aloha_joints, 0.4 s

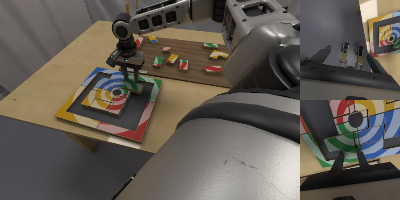R joints 99 58 -113 100 92 -74 103, 447 -302 809, 1 0 -100, 89 46 0, 38. L joints 127 33 -99 100 -57 96 -113, 388 112 1068, 0 0 -100, 0 -100 0, 110. Torso joints 325. Base. Head -46 52. Camera 93 -54 1191, 43 -45 -78, -72 -70 0
[2.222, 0.573, -1.725, 1.747, -1.000, 1.681, -1.977, 1.00, 1.720, 1.016, -1.969, 1.739, 1.598, -1.288, 1.800, 0.35, 0.325, 0.000, 0.000, 0.000, -0.798, 0.900]

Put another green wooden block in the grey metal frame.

[2.222, 0.573, -1.725, 1.747, -1.000, 1.681, -1.977, 1.00, 1.705, 1.006, -1.970, 1.723, 1.595, -1.276, 1.795, 0.00, 0.325, 0.000, 0.000, 0.000, -0.796, 0.899]
